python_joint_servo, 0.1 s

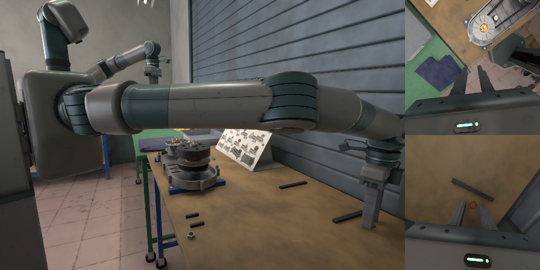R joints 99 63 -118 50 -73 77 79, 608 -723 835, 0 0 -100, 100 -9 0, 40. L joints 120 43 -89 108 118 -104 14, 519 228 1142, 0 0 -100, -80 -60 0, 31. Torso joints 627. Base. Camera -73 -775 1188, 67 71 -21, 73 -69 -1
right.servo_j([1.727, 1.100, -2.068, 0.876, -1.277, 1.340, 1.381])
right.gripper.move(0.040)
left.servo_j([2.101, 0.758, -1.555, 1.878, 2.053, -1.806, 0.249])
left.gripper.move(0.031)
torso.move(0.627)
base.move(0.000, 0.000, 0.000)

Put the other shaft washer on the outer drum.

right.servo_j([1.721, 1.098, -2.067, 0.871, -1.274, 1.337, 1.379])
